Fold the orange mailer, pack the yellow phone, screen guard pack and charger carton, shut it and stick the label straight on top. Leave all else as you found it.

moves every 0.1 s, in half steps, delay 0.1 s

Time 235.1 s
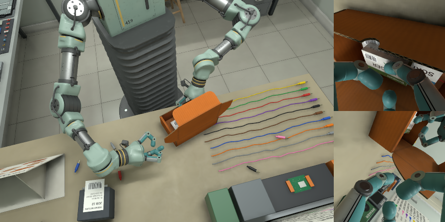C561 R482710328581546537542411519009t500500647i516509608m484509608e390678362 L511724373475583450538556574009t500499645i516490608m484491608e574662453

R542498532e514510506
R510492551e472510510 Lt500526511
R486488566 Lt500528511
R481482578 Lt500528510
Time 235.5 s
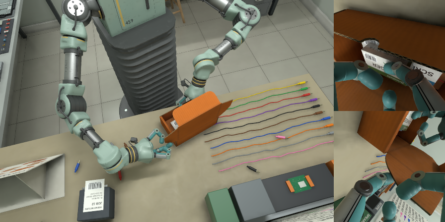C561 R489710332582544537540410518009t500500647i516509608m484509608e394679362 L511724373475583450538556574010t500498646i516490608m484491608e574662453

R492476583500502500500
R512472580500506500500 Lt500529510
R535474573501518502500t500503499
R547478562499530502500i499501500
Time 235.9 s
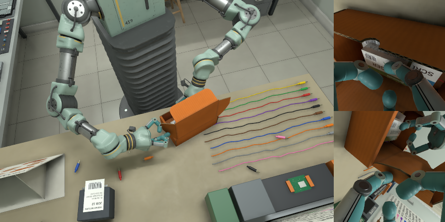C561 R487707343582545535541411518011t500497648i517509608m484509608e384681366 L511724373475583450538556574010t500499646i516490608m484491608e574661453

R551484548499542502500t500504498
R547490534499548502500
R544492523501552502500t500503499
R541494513501554502500t500502499
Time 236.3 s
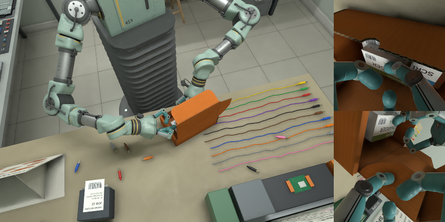C561 R494705349586547517546412510009t500500646i516510608m484509608e380682368 L511724373475583450538556574009t500499646i516490608m484491608e574661453

R540494507501554502500 Lt500529509
R538496504501554502500
R537496500499554502500
R538500493499556504500t500499501 Lt500527509
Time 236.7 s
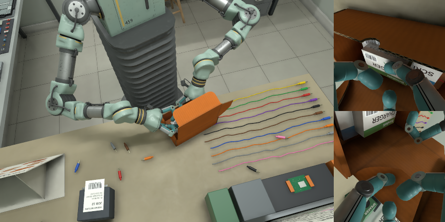C561 R500705350587549491549413495010t500502645i516510608m484509608e382687371 L511724373475583450538556574009t500500645i516490608m484491608e574661453

R538500487500556506500 Lt500527510
R538502481502556506500 L502520508
R534504480502548506500t500498501 Lt500526510
R528504480502538506500
